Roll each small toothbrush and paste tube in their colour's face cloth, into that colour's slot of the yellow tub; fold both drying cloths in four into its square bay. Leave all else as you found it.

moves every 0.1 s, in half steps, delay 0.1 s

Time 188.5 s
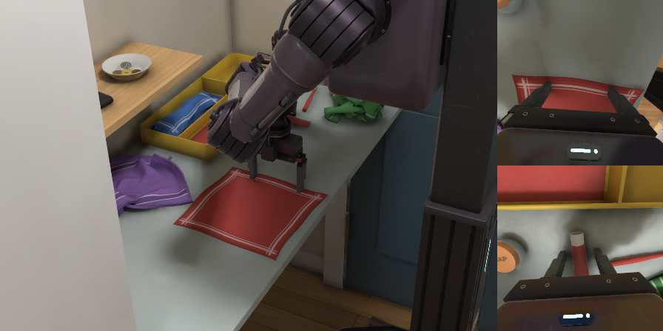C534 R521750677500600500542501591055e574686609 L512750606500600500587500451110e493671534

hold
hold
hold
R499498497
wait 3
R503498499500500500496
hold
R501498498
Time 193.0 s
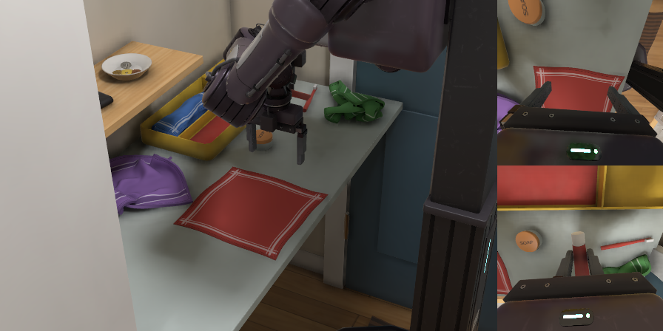C534 R521729677499600499541501591027e575665609 L512729606500600500587500451110e493650534

hold
R501498498
hold
hold
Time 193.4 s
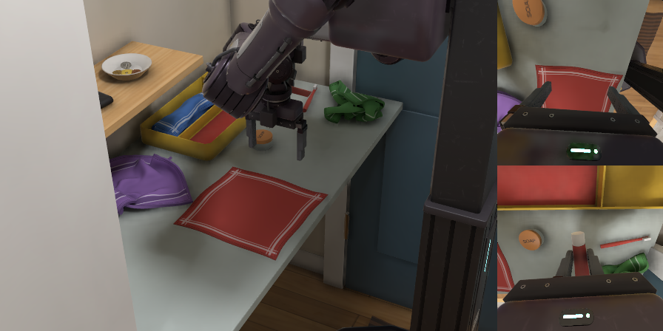C534 R521728677500600499541501591027e575663609 L512728606500600500587500451110e493648534

R499498483500494500500 L491498476501492503460
R494498465500486500500 L481498452503484503460
R491498447502480501500 L471498430505476504460
R490498438502476501500 L464496420506472506500
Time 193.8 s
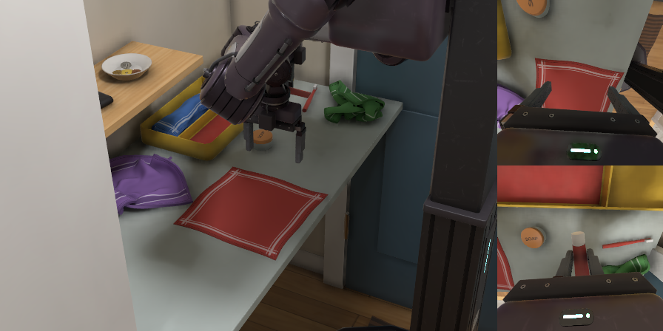C534 R520728673500600499535501594027e578664606 L509728600498600501591502458109e490651523

R490500436500474500500 L464498414506472506460
R490500438500474500500 L465500416506472506460
R491502441500474500500 L465500418506470506460
R491502441500474500500 L463498417506470506500
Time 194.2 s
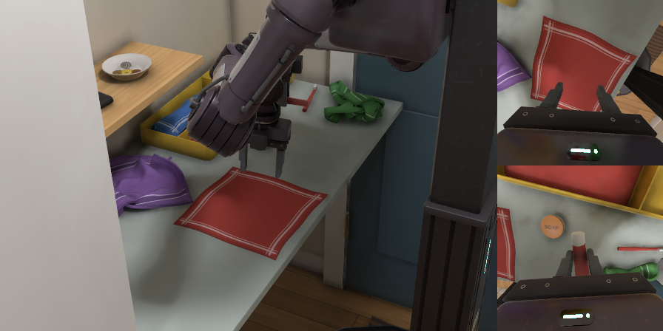C534 R518728659500600500515500599027e584664601 L500728581493600506598508480051e487651501

R489500440500476500500 L463498417506472506500
R490500438498476499500 L465500416506472506500
R490500438497474501500 L473500425511470505500
R490500438499474502500 L484504436513470506500
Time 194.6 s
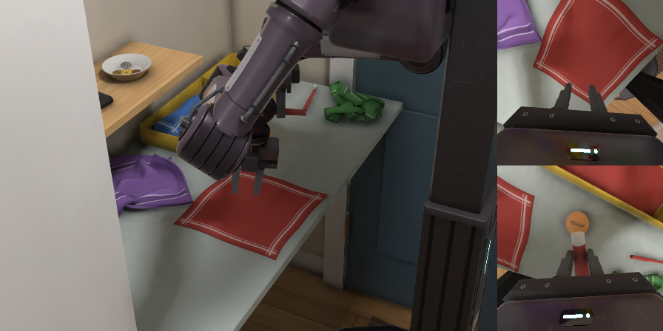C534 R515729646500600500496500600027e589664598 L492728563487599508599513503033e486644479

R492500439500474500500 L492506445515472507500
R493502441500474500500 L498506453519472508500
R491502441500474500500 L502506459520474508500
R489500440500474500500 L505506462520474508500
